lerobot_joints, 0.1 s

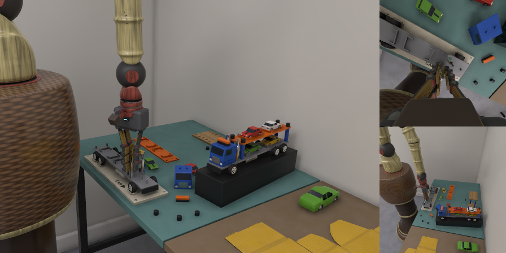R joints 26 10 70 99 10 2 -53, 325 -139 82, 1 0 -100, 30 -96 0, 10. Torso joints 399. Base. Camera -354 -944 573, 72 62 -33, 66 -75 4
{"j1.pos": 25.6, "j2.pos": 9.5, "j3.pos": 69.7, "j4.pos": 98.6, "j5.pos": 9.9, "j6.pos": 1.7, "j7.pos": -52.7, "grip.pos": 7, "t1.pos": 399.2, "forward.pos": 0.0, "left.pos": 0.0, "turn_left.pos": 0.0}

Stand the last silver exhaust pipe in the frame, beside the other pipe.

{"j1.pos": 25.7, "j2.pos": 10.0, "j3.pos": 69.1, "j4.pos": 98.9, "j5.pos": 9.6, "j6.pos": 1.5, "j7.pos": -52.5, "grip.pos": 21, "t1.pos": 399.1, "forward.pos": 0.0, "left.pos": 0.0, "turn_left.pos": 0.0}
